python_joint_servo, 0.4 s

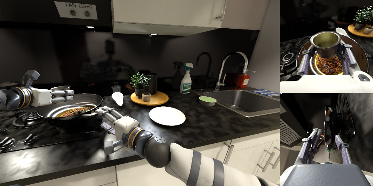R joints 84 -13 91 84 1 9 -14, 284 371 113, 5 100 0, 0 0 -100, 54. L joints 144 134 93 134 -119 -73 -162, 238 591 173, 81 50 -31, 51 -86 -5, 57. Torso joints 443. Camera 76 55 345, 76 55 -34, 59 -81 0
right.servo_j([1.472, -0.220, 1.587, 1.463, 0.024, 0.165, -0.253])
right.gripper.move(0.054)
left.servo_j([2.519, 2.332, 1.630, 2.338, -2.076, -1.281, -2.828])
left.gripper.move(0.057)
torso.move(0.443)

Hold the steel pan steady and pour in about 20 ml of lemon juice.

right.servo_j([1.471, -0.219, 1.587, 1.465, 0.024, 0.166, -0.253])
left.servo_j([2.519, 2.332, 1.630, 2.339, -2.076, -1.281, -2.827])
left.gripper.move(0.048)
